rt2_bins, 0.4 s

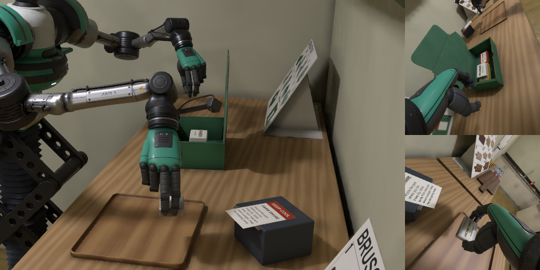R 574 -531 96, -1 -1 -100, 21 -98 1, 55, tips 15 11 124, 24 81 125, 6 81 125, -10 42 56, -22 41 51. L 485 152 145, 9 2 -100, -52 85 -3, 35, tips 15 -22 124, 24 -72 125, 6 -72 125, -10 -40 67, -21 -39 60. Base. Camera 770 -1414 533, -14 94 -32, 99 16 2

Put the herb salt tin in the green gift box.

0 106 206 143 128 128 191 148 128 128 128 128 128 128 128 128 128 127 129 128 128 128 128 128 128 128 128 128 128 162 128 128 128 128 128 128 128 128 128 128 128 128 128 128 128 128 128 128
